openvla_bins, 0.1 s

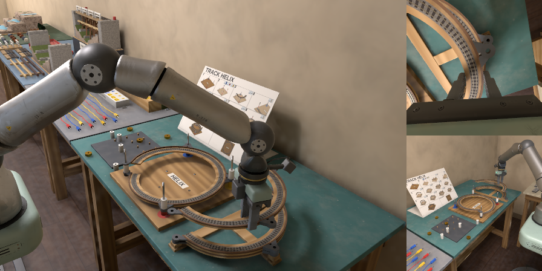R 112 206 882, -2 89 45, 30 43 -85, 35. Base. Camera 691, 3 -89 -45

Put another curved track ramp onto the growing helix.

115 115 133 128 138 133 0 128 128 128
